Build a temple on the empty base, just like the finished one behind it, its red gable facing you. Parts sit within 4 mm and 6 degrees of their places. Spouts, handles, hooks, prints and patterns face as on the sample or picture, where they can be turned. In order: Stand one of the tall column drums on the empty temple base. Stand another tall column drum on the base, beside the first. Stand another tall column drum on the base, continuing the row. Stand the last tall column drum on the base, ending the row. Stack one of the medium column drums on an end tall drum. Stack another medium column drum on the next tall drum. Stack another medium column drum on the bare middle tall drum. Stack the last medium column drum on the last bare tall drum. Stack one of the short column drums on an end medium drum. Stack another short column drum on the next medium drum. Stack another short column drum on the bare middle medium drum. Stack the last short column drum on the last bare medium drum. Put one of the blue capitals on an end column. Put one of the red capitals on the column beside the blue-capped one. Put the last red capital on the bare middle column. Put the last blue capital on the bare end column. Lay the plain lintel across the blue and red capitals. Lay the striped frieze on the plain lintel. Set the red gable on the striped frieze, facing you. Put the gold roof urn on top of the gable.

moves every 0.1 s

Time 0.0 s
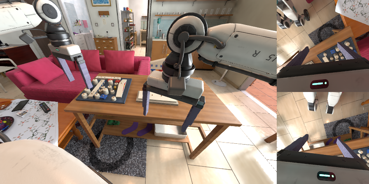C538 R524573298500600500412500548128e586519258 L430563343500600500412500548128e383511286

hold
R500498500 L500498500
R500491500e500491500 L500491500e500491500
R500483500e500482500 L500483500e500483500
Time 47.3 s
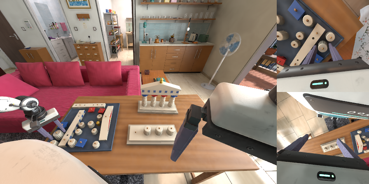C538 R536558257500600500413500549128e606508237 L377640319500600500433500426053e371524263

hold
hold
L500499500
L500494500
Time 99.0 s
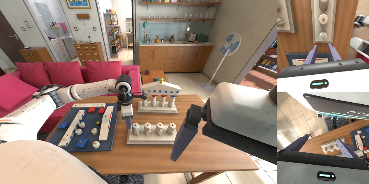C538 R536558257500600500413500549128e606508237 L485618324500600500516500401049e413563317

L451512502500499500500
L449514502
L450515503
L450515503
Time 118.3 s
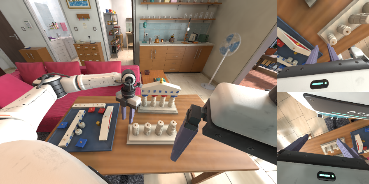C538 R536559257500600500413500549128e606508236 L482618329493599487584499446039e414552320

L449511507502504499500
L448512506503505498500
L448512506503505498500
L448511507503504498500
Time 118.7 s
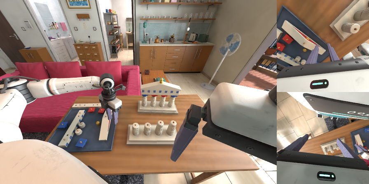C538 R536559257500600500413500549128e606508237 L459623332495600492580499440039e394549307

L449511506503504498500
L449511506503504498500
L448511506502504499500
L448511506502504499500
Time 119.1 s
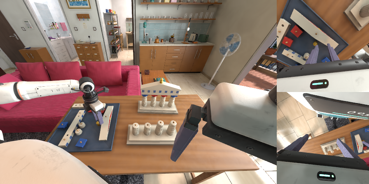C538 R536559257500600500413500549128e606508237 L436628334498600496576499435039e381542292

L449511506503504498500
L449511506502504498500
L450511506501503499500
L456512505e493496485
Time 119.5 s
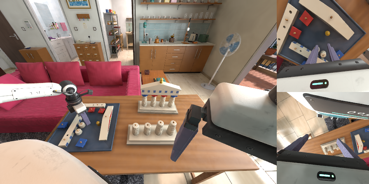C538 R536559257500600500413500549128e606508237 L414633337500600499572499431039e375535281

L467511504501500500500e496498490
L478509502e498498495
L489507500
L498505501
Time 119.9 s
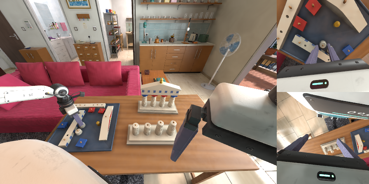C538 R536559257500600500413500549128e606508237 L403637338501600499572499431039e374535278

hold
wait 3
L500500500
hold
hold
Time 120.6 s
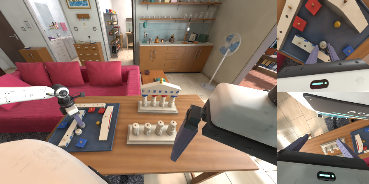C538 R536559257500600500413500549128e606508237 L403638338500600499572499431039e374535279

L500504500
L500509500
L500514500501499500500
L500517499
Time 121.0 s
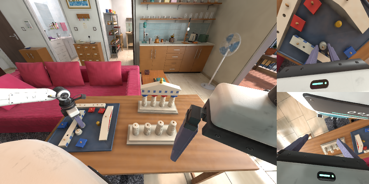C538 R536559257500600500413500549128e606508237 L403642338500600500573500431039e374536280

L500513500500499500500
L500508500
hold
hold
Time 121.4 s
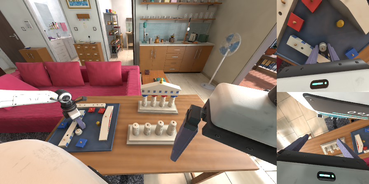C538 R536559257500600500413500549128e606508237 L403645338500600500573500432039e375537282

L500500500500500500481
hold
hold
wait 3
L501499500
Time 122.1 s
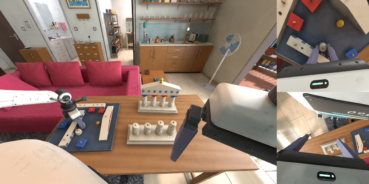C538 R536559257500600500413500549128e606508237 L403646338500600500573499432035e375537282

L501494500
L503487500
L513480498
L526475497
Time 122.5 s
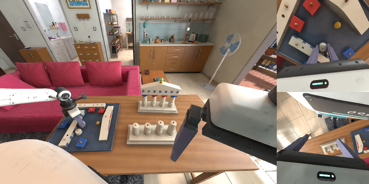C538 R536559257500600500413500549128e606508237 L406640338501600500573500432036e374536280

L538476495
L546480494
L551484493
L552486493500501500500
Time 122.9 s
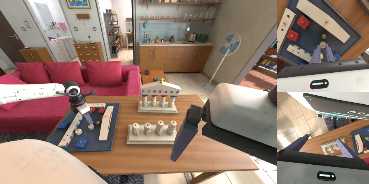C538 R536559257500600500413500549128e606508237 L425631335500600500573500432020e376538284

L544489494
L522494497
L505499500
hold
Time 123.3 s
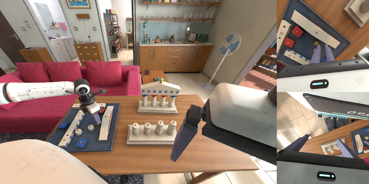C538 R536559257500600500413500549128e606508237 L437628334500600500573500431020e379541290

hold
hold
L495502500
L488505499500501500526
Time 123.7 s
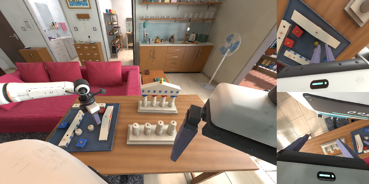C538 R536559257500600500413500549128e606508237 L436628334500600500573500431020e379541289

L478509499500504500500
L470513499500506500500
L471515498500505500500
L476515498500503500500
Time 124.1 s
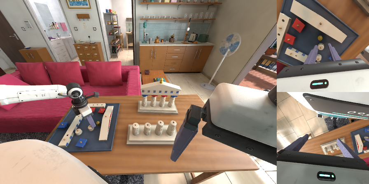C538 R536559257500600500413500549128e606508237 L425634333500600500568500427046e376537284

L486511499500502500500
L494506500
hold
hold
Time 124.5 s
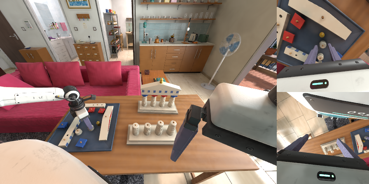C538 R536559257500600500413500549128e606508237 L421637333500600500567500425046e375537283

L500500500
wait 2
L501505500500502500500
L501510500500503500500
L500515500500504500500
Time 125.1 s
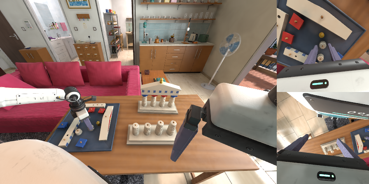C538 R536559257500600500413500549128e606508237 L421639333500600500565500424046e376537284

L500518500500504500500
L500515500
L501509500
L500504500
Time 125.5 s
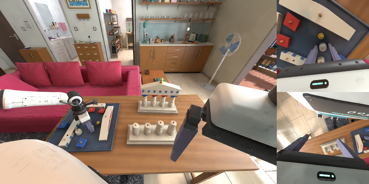C538 R536559257500600500413500549128e606508237 L421645333500600500562500422046e377539286

hold
hold
L500500500500500500474
hold
hold
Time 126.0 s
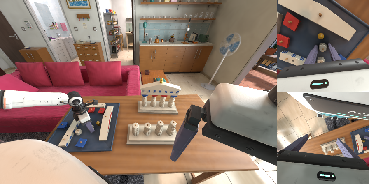C538 R536559257500600500413500549128e606508237 L421645333500600500562500422046e377539286

hold
hold
hold
L500499500
L500494500
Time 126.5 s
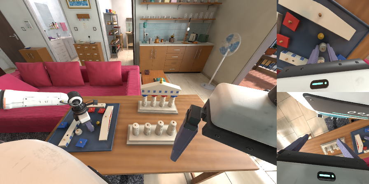C538 R536559257500600500413500549128e606508237 L421645333500600500562500422033e377539286

L501487500
L506477500
L514468499
L525467498
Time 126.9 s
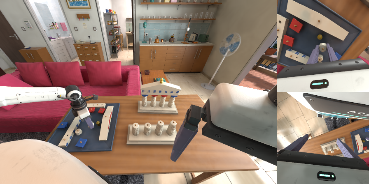C538 R536559257500600500413500549128e606508237 L425634333500600500562500422033e376537284

L536470497
L544476496500499500500
L549481495500497500500
L551486495500497500500
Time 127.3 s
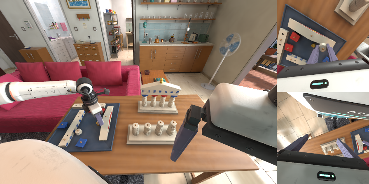C538 R536559257500600500413500549128e606508237 L445624331500600500564500423033e380542292

L552488495500497500500
L553490494499497500500e530516535
L553491495500497500500e535513535
L552491495500497499500
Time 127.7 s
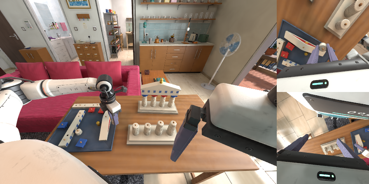C538 R536559257500600500413500549128e606508237 L468619328499600500568501426033e394549307

L552491494500497499500
L553490495500496499500
L553490495500496500500
L552490495500497500500
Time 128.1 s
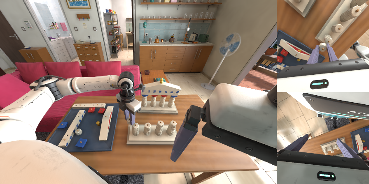C538 R536559257500600500413500549128e606508237 L492615326499600500572500430033e414554319

L552491495500498499500
L549493495500498499500
L542496495
L530501497
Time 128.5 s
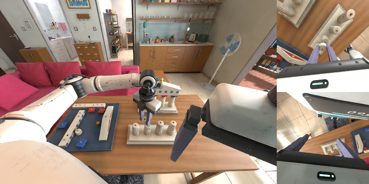C538 R536559257500600500413500549128e606508237 L511613324499600500573500432033e436556325

L518506499
L508507500
L502506499
hold
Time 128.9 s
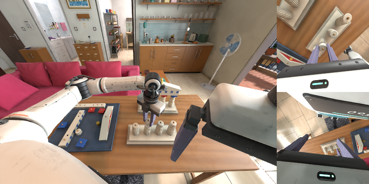C538 R536559257500600500413500549128e606508237 L515615324500600500573500432033e440557325

L500501500
hold
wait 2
L499503500
L499507500
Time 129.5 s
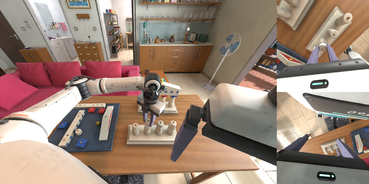C538 R536559257500600500413500549128e606508237 L515616324500600500573500432033e440557325

L499508500
L500507500
L500506500
L500505500
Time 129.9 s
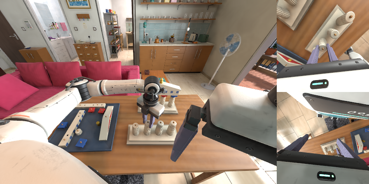C538 R536559257500600500413500549128e606508237 L514619324500600500573500432033e440559325

L500503500
hold
hold
L500501500500500500512
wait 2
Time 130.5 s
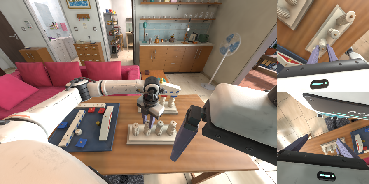C538 R536559257500600500413500549128e606508237 L514620324500600500573500432034e440559325

hold
hold
hold
L500496500
L500491500
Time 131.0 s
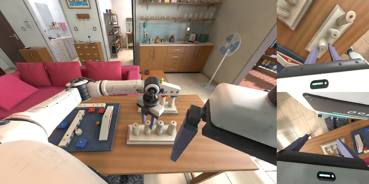C538 R536559257500600500413500549128e606508237 L514620324500600500573500432045e440559325

L500483501
L499474500e502485503
L493472500
L483478500
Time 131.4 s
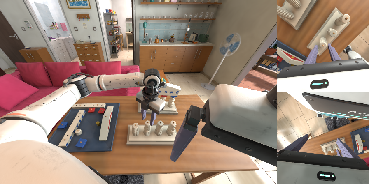C538 R536559257500600500413500549128e606508237 L513610324500600500573500432045e439554326

L469488501
L458498501500501501500
L451507500500503501500
L449512501500504500500
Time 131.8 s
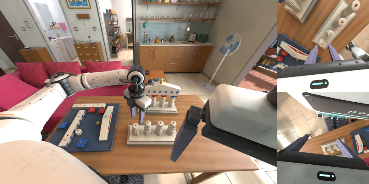C538 R536559257500600500413500549128e606508237 L496608324500600501572501430045e422553323

L449514501500504500500
L450515501499505501500
L450515501499506501500
L449515501500505500500
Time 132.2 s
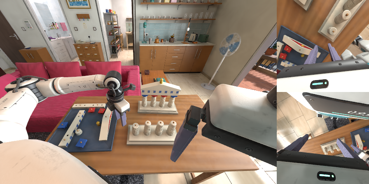C538 R536559257500600500413500549128e606508237 L474615325500600500566500425045e400551312

L449514501500505500500
L450514501500505501500
L450515501500505501500
L449515501500505500500
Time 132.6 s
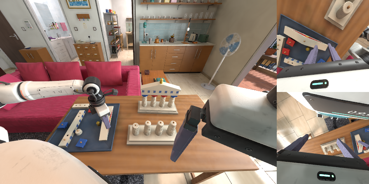C538 R536559257500600500413500549128e606508237 L451621325500600500560500420045e383544296

L449514501500506500500
L449514501500506501500e481482466
L450514502500505501500e485485468
L450514502500505500500
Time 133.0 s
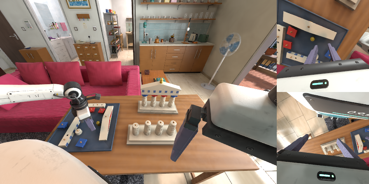C538 R536558257500600500413500549128e606508237 L429627326500600500553500415045e374535280

L450515500500504500500
L452514501500503500500
L460513501
L470512501
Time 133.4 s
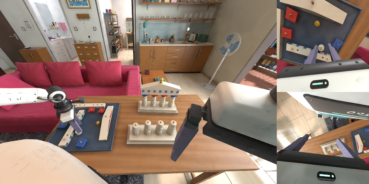C538 R536558257500600500413500549128e606508237 L408633326501600500549500413045e372529271

L482510500500500501500
L492507500
L499505500
hold
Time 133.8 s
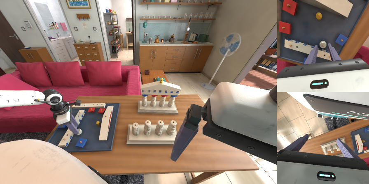C538 R536558257500600500413500549128e606508237 L404637326500600500549500413045e372528271

hold
hold
hold
hold
L500504500500501500500
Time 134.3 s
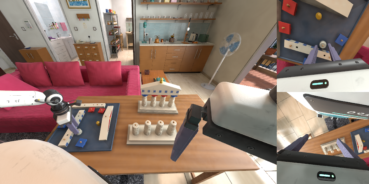C538 R536558257500600500413500549128e606508237 L404637326500600500549500413045e372529271

L500509500
L500515500500502500500
L500518500
L500514501
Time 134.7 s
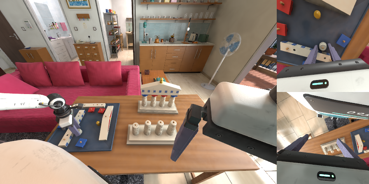C538 R536558257500600500413500549128e606508236 L404643326500600500547500412045e373530274

L500508500
L500504500
hold
hold
L500499500500500500475
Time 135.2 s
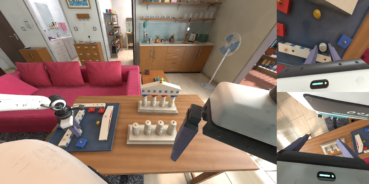C538 R536558257500600500413500549128e606508236 L404645326500600500547500412045e373531276

hold
L500500500
hold
hold
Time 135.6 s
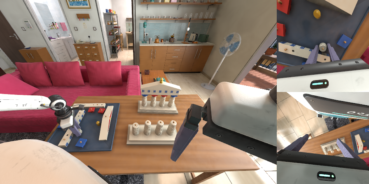C538 R536558257500600500413500549128e606508237 L404645326500600500547500412034e373531276

hold
L500499500
L502494500
L506488500
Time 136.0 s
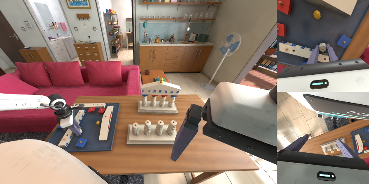C538 R536558257500600500413500549128e606508236 L404643326500600500547500412034e373531275

L519483500
L532480499
L544480499
L550482499
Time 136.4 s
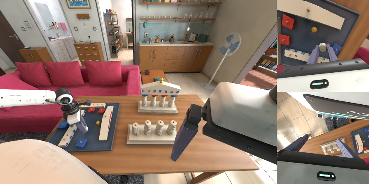C538 R536558257500600500413500549128e606508237 L420635326499600500547501412034e373532277

L553483499499501500500
L553484499
L553484498500501499500
L553483498
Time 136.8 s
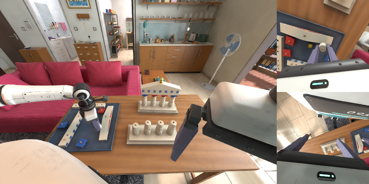C538 R536558257500600500413500549128e606507237 L443627325500600500546500411034e378540289

L553483499e525519537
L554484499
L553483499500501500500
L553484498
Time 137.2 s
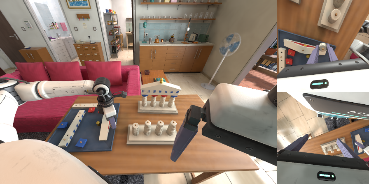C538 R536559257500600500413500549128e606508237 L467620324499600500545500411034e392548305

L553483499
L553484499
L549486498
L544490498500501499500
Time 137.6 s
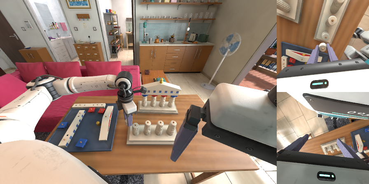C538 R536559257500600500413500549128e606508237 L489613324499600500545500411034e413553319

L532496499
L519503500
L509506501
L502506500
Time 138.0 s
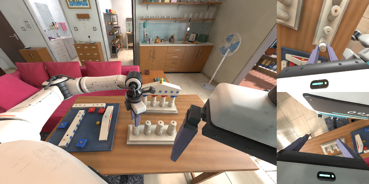C538 R536559257500600500413500549128e606508237 L497615324500600500545500411034e422555322

L500504500e499498500
hold
hold
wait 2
L500503499
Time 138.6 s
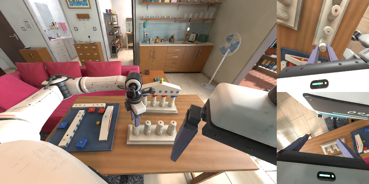C538 R536559257500600500413500549128e606508237 L497615324500600500545500411034e422554322

L500506499
L500507499
L500507500
L500506500
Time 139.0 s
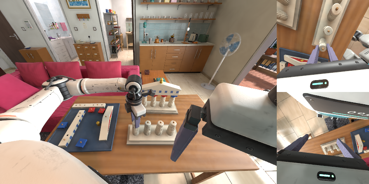C538 R536559257500600500413500549128e606508237 L497618323500600500545500411034e422556322

L500505500
L500503500
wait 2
L500501500500500500512
hold
